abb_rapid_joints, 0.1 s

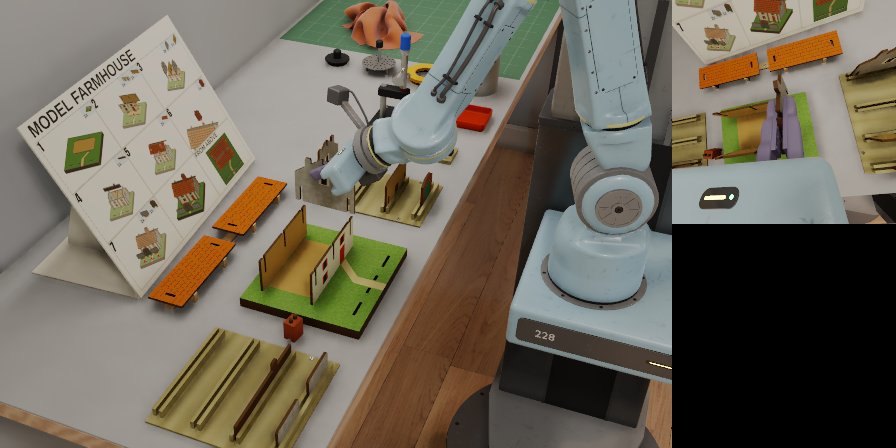R joints 75 10 19 140 -130 43 -47, 214 -411 149, -5 -82 -57, -100 5 1, 3. Torso joints 416. Base. Camera 1222 25 838, -75 -31 -58, -38 93 0
MoveAbsJ [74.7,10.2,19.2,140.4,-130.0,43.3,-46.5], vmax, fine, tool0;
g_MoveTo 3.2;
Set_torso [415.7];
Set_base [0.0,0.0,0.0];

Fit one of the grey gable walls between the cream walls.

MoveAbsJ [75.3,11.0,19.5,140.9,-134.0,42.7,-43.6], vmax, fine, tool0;
g_MoveTo 0.0;
Set_base [-0.1,0.0,0.0];
